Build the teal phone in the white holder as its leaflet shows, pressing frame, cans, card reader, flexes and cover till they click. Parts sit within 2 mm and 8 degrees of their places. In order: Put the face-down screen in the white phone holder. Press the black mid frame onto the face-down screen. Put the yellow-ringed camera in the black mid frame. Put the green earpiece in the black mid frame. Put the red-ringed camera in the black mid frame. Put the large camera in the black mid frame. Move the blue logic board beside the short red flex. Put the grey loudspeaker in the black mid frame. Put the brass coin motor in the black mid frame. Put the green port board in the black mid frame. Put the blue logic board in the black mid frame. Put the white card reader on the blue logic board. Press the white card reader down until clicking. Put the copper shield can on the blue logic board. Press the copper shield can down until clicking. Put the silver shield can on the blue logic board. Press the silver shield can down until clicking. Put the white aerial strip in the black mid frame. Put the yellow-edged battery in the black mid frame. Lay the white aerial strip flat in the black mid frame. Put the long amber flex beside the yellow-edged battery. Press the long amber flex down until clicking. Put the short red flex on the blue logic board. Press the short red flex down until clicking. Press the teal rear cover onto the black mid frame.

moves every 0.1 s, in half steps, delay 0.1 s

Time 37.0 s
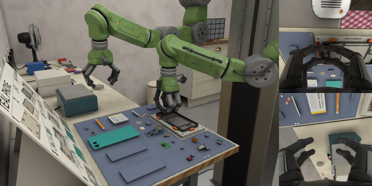C518 R461553451491598519409500459058t518463638i518537638m482537638r482462638e529513479 L525582439496600497550500414005t518511631i518490631m482493630r482507629e600538419

Lt500503500i500496500m500498500r500502500
Lt500505500i500493500m500493500r500506500
Lt500502500i500494500r500506501
Lm500494501r500505501
Rt500502497i500498496m500498496r500503496 L503496499497500501500i500499500r500503501
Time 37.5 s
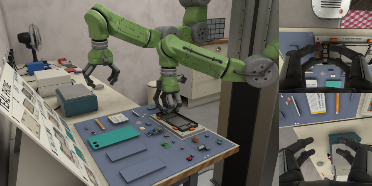C518 R461553451491598519409500459058t518463638i518537638m482537638r482462638e529513479 L525582439496600497550499414016t518516631i518484631m482487630r482513630e600538419

Rt500509493i500492493m500492493r500509493 L507480494
Rt500512494i500488494m500489494r500512494 L516466483496504505500i500501500
Rt500509496i500489497m500489497r500511497 L539464449489512515500
R504498500i500494499m500491499r500506499 L563472418482520523500i500501500
Ri500495499m500494499r500506499 L580482399479524528500i500501500
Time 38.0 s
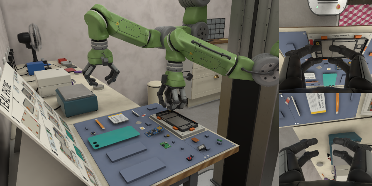C518 R460553451492598519409500459034t518475631i518525631m482525632r482475631e529513479 L530576432488599492545498411016t518515631i518484631m482485630r482515630e605537417

Rt500502499 L586492389479526530500
Rt500505499i500499499r500501499 L585500386480524531500
Rt500506499i500497498m500496498r500503498 L585506388480522531500
Rt500501500i500499500m500499500r500501500 L577508402485518526500
Rt500499500i500498500m500498499r500503500 L566510417490514519500
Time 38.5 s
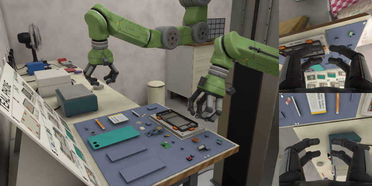C518 R461553451491598519409500459025t518480630i518521629m482519630r482480629e529513479 L550575403460590482526492404015t518515631i518485631m482485630r482515631e647535414

Rt500499501i500500501m500502501r500499501 L550510434494510515500
L536510452495504511500
L521508470
L511504485497500503500
L507502494
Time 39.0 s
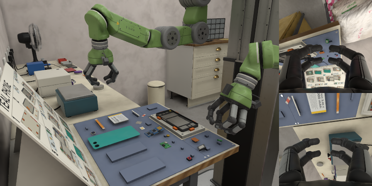C518 R461553451491598519409500459026t518479631i518520630m482521631r482479630e529513479 L559576391451585481521490403015t518515631i518485631m482485630r482515631e657528441

Le498526499
Le494528498
Le494526498
Le493522497
Le493522497
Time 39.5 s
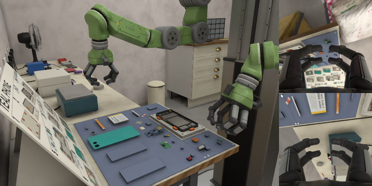C518 R461553451491598519409500459025t518479631i518521630m482521631r482479630e529513479 L560577391451585480521490403015t518515631i518485631m482485630r482515631e657529441

Le494522499
Rt500501500i500499500m500499500r500501500 L501504498501500498500
Rt500503499i500496499m500495499r500504499 L496508498499498493500
Rt500503500i500498500m500498500r500502500 L493516497498498490500e491524459
Rt500502499i500498499m500498499r500502499 L488526493497498492500
Rt500504498i500495498m500495497r500505498 L488528493498498495500
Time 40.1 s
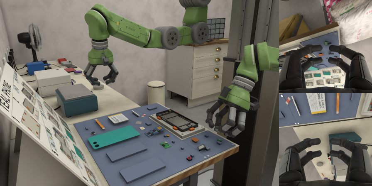C518 R461553451491598519409500458020t518482630i518518630m482518630r482482630e529513479 L558579390455587479521488403015t518515631i518485631m482485630r482515631e657531437

Rt500499500i500499500m500498500r500501500 L492522494
Rt500502500i500496499m500495499r500504499 L497514497t500495499i500505500m500505500r500495500
Rt500498502i500502502m500503502r500498502 L501506498
Rt500499501 Lt500495500i500505500m500505500r500495500e495516496
Lt500497500i500505500m500505500r500495500
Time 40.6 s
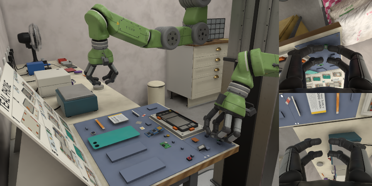C518 R461553451491598519409500459017t518483630i518516630m482515630r482484630e529513479 L556584389457587478522487403007t518511630i518489631m482489631r482511631e654534434

Lt500497500i500505500m500505500r500495500
Ri500501500 Lt500501500i500501500m500505500r500495500
Lt500499499i500503498m500501499r500499499
Lt500497497i500507495m500504496r500496496
Lt500494496i500510494m500508494r500492494
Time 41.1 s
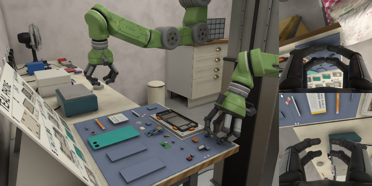C518 R461553451491598519409500459020t518482631i518518631m482518631r482482631e529513479 L556584389457587478522486403004t518510631i518491631m482493631r482507631e654535434

L502490501t500493495i500511493r500491494
L499476502501500498500m500508495
L487468521502496494500
L464472548507490488500
Re498498499 L445480572512484483500e417544399
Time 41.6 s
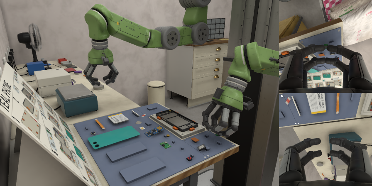C518 R461553451491598519409500459020t518482631i518518631m482518631r482482631e529513479 L554579392459589478523487404003t518510630i518491631m482494629r482506629e654536430

L433486587513482479500
L428490598516480478500
L426494601516480477500
L428498602518480477500
L429500600519482480500
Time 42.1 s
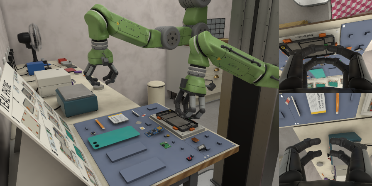C518 R460553451491598519409500459020t518482631i518518631m482518631r482482631e529513479 L537577416480597484538492408003t518510630i518491631m482494629r482506629e625544413

L433504591520482483500
L440508579518484484500
L458512558514488488500
L477514534509494495500
L492514514507498499500
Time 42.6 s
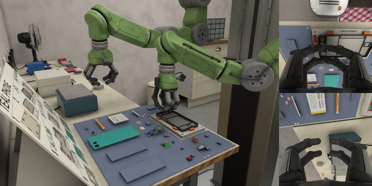C518 R460553451491598519409500459020t518482631i518518631m482518631r482482631e529513479 L522579436495600495550498413003t518510630i518491631m482494629r482506629e597541420

hold
hold
hold
hold
hold
L501500498498500504500
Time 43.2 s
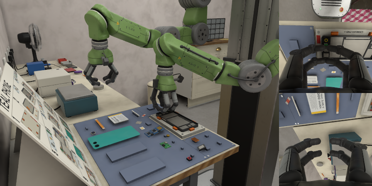C518 R461553451491598519409500459020t518482631i518518631m482518631r482482631e529513479 L522580437495600497550500413004t518510630i518491631m482494629r482506629e595542420

L499502497496502505500
L498504499496504505500
L500506500497502503500
L503504499
hold
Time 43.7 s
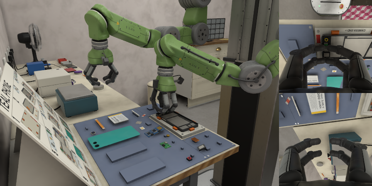C518 R461553451491598519409500459020t518482631i518518631m482518631r482482631e529513479 L521582437493600494549499413004t518510630i518491631m482494629r482506629e596543420

hold
L503500499
Lt500494497i500509495m500506497r500494497
Lt500498499i500503498m500502499r500498499
Lt500501500i500499500m500499500r500501500
Lt500502500
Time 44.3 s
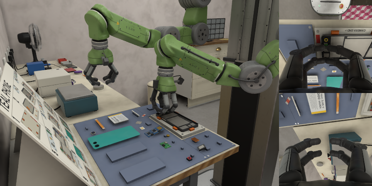C518 R461553451491598519409500459020t518482631i518518631m482518631r482482631e529513479 L521582437493600494549499413004t518510631i518491631m482494629r482506629e596543420

Lt500503500i500497500m500498500r500502500
Lt500505500i500494500m500494500r500507500
Lt500503500m500493501r500507501
hold
Li500499500r500503501
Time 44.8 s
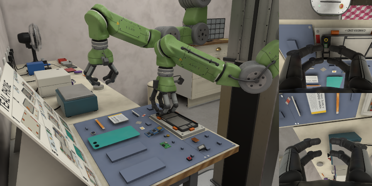C518 R461553451491598519409500459020t518482631i518518631m482518631r482482631e529513479 L521582437493600494549499413014t518515631i518486631m482487630r482513630e596543420

L503496497
L504484491
L504472476t500501500i500498500m500498500r500502500
L509472439
L513480403501500498500
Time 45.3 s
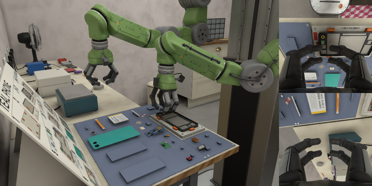C518 R461553451491598519409500459020t518482631i518518631m482518631r482482631e529513479 L521578433492600495549499413015t518515631i518484631m482485630r482515630e597542420

L515488378501498498500t500501500
L514492369501498498500
L516496366501498498500
L518500366501498498500
L518502366
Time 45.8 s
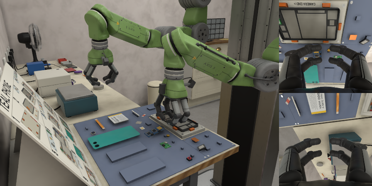C518 R461553451491598519409500459020t518482631i518518631m482518631r482482631e529513479 L525576401494600497550500413018t518517630i518483631m482484630r482516630e600540414

L517504368499498497500
L513508377
L513510393
L510510420
L509506449
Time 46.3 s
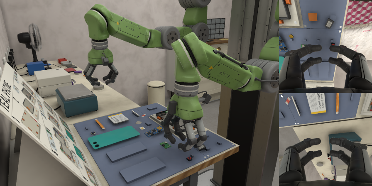C518 R460553451491598519409500459020t518482631i518518631m482518631r482482631e529513479 L528578371496600498551501414018t518517631i518483631m482484630r482516630e597539407

L506504476
hold
hold
hold
L501506498
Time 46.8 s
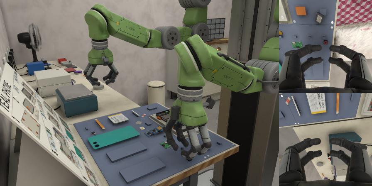C518 R461553451491598519409500459020t518482631i518518631m482518631r482482631e529513479 L529578366496600497551500414018t518517631i518483631m482484630r482516630e595539405

L501514498
L501526498
L503532499
L503528499
L503518499t500497500i500503499m500502500r500497500
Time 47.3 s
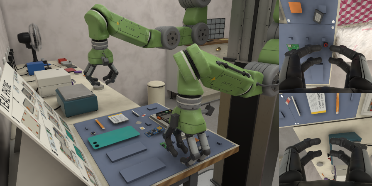C518 R461553451491598519409500459020t518482631i518518631m482518631r482482631e529513479 L529584366496600497551499414018t518517631i518483631m482484630r482516630e596541406

L502510501t500495500i500505499m500505500r500495500
Lt500495500i500505500
Lt500496500i500505500m500505500r500495500
Lt500497500i500505500m500505500r500495500
Lt500497500i500505500m500505500r500495500
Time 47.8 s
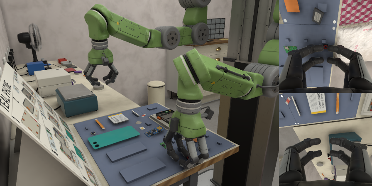C518 R461553451491598519409500459020t518482631i518518631m482518631r482482631e529513479 L528586366496600497551500414007t518511631i518488631m482489630r482511631e596542406

Lt500502499i500500499m500505500r500495500
Lt500500499i500502499m500502500r500498500
Lt500497498i500505497m500503498r500497498
L503498499t500493497i500509495m500507495r500493495
Lt500492496i500512494m500509494r500491494
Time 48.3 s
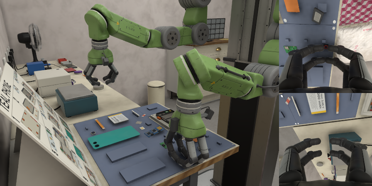C518 R461553451491598519409500459020t518482631i518518631m482518631r482482631e529513479 L528586366496600497551500414007t518512631i518489631m482493630r482506630e596542406

Li500512493
Lt500492495i500513493
hold
hold
L502482501502502501500
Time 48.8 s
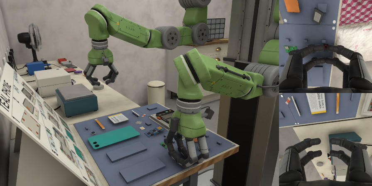C518 R461553451491598519409500459020t518482631i518518631m482518631r482482631e529513479 L528586366496600497551500414006t518511631i518489631m482494629r482506630e596542406

L502466510502506501500
L499462543500526500500
L494468580498548499500
L489476606500564500500
L488484619500572500500
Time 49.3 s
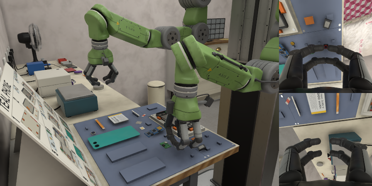C518 R461553451491598519409500459020t518482631i518518631m482518631r482482631e529513479 L527578378495600498529499404006t518511631i518489631m482494629r482506630e598540408

L489490623500576500500
L487494623503576499500
L487498623503576499500
L488500625502576501500
L488502625502576501500
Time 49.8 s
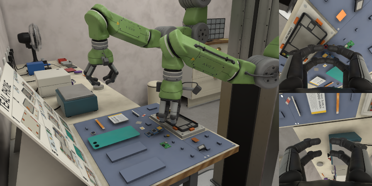C518 R461553451491598519409500459020t518482631i518518631m482518631r482482631e529513479 L523577410495600501462499407006t518511631i518489631m482494629r482506630e600538414

L487504623502574501500e479488519
L490508611503568499500
L490512594502558501500
L495516563504538502500
L498516534504520502500
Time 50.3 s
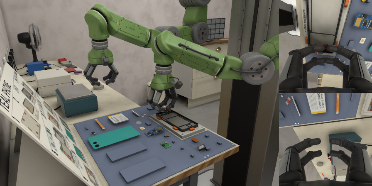C518 R461553451491598519409500459020t518482631i518518631m482518631r482482631e529512479 L520579438497600503417499444006t518511631i518489631m482494629r482506630e596535419

L501510513502508501500
hold
L503500499502500501500
hold
hold
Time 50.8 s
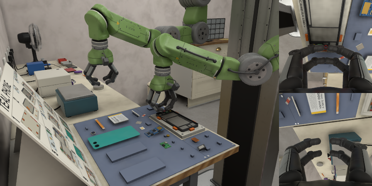C518 R461553451491598519409500459020t518482631i518518631m482518631r482482631e529512479 L520581441497600504414500449006t518511631i518489631m482494629r482506630e595536420

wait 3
L501498498
hold
hold
L503500499
hold
hold
L503502499
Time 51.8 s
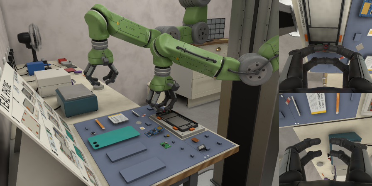C518 R461553451491598519409500459020t518482631i518518631m482518631r482482631e529512479 L520581441497600505414500449006t518511631i518489631m482494629r482506630e595536420

L504504502501502498500
L504506502
L504506502
hold
L503500499
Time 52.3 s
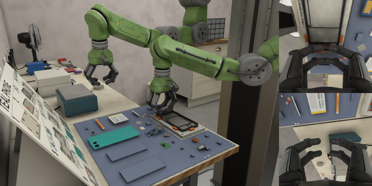C518 R461553451491598519409500459020t518482631i518518631m482518631r482482631e529512479 L520582441498600505414501450006t518511631i518489631m482494629r482506630e595537420

hold
hold
L503498499
L503496499
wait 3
L502500501502500501500
L502502501
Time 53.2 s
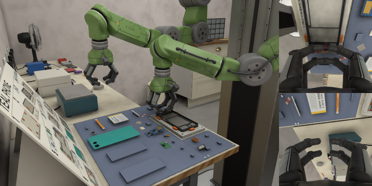C518 R461553451491598519409500459020t518482631i518518631m482518631r482482631e529512479 L520582441498600505414501450006t518511631i518489631m482494629r482506630e595537420

hold
hold
hold
L503496499
hold
hold
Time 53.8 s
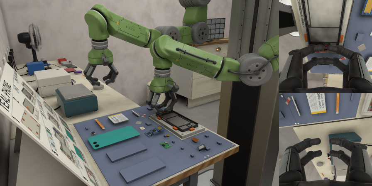C518 R461553451491598519409500459020t518482631i518518631m482518631r482482631e529512479 L520582441497600506414501450006t518511631i518489631m482494629r482506630e595537420

hold
Lt500496498i500507497m500504498r500495498
Lt500500499i500501500m500501500r500499500
Lt500501500i500499500m500499500r500501500
Lt500502500i500498500m500498500r500502500
Lt500503500i500497499m500498499r500502499
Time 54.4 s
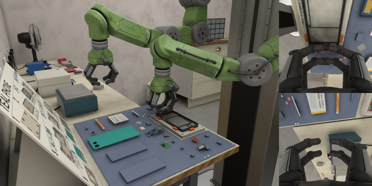C518 R461553451491598519409500459020t518482631i518518631m482518631r482482631e529512479 L520582441498600506414501450007t518512631i518489632m482493630r482507630e595537420

Lt500506500i500494499m500492500r500509500
Lt500504500m500492501
Lt500502500i500497500
L502496501
L503480499
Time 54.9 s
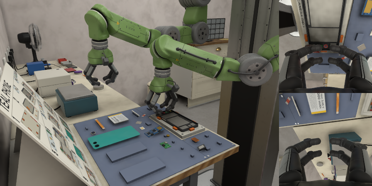C518 R461553451491598519409500459020t518482631i518518631m482518631r482482631e529512479 L520582441498600506414501450018t518517631i518484631m482485630r482515630e595537420

R503498497 L504460495500498500500t500501499i500498500m500497500r500502500
R502492486 L508432482498490499500t500502499m500497500r500503500
R500488470 L513414464496478498500t500502500i500498500
R497482440 L520414437497462497500
R494484413 L529428412496448494500m500499500
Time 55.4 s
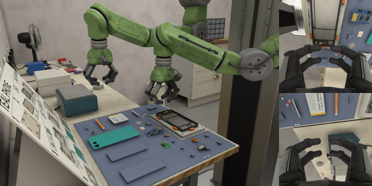C518 R460552448491598519409500458020t518482631i518518631m482518631r482482631e528511477 L521569438497600504418500443021t518519630i518482631m482482630r482518630e595531419

R491500389 L533446392495438491500
R489526382 L537464383493434491500e521448481
R491560394 L537480377496434490500e522454483
R494586413 L539492378496436490500e513468484
R499598436 L539502378498438490500
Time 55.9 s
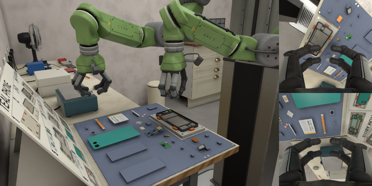C518 R457557422492598520409501459020t518482631i518518631m482518631r482482631e519509460 L529556410501600501458502409022t518519631i518481631m482481631r482519630e601519415

R499590456 L538506379497442492500
R501570477 L535510387497452492500
R501546487 L533514403499464493500
R502522494 L525512430498478495500
L516510457498490499500
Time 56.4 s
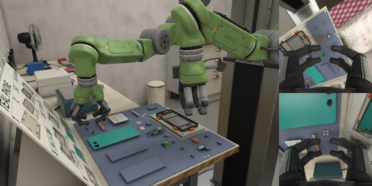C518 R456577412492598520409501459020t518482631i518518631m482518631r482482631e517514454 L537558381508600503503503400022t518519631i518481631m482481631r482519630e601517410

L509506480
hold
L503498499498500499500
hold
hold
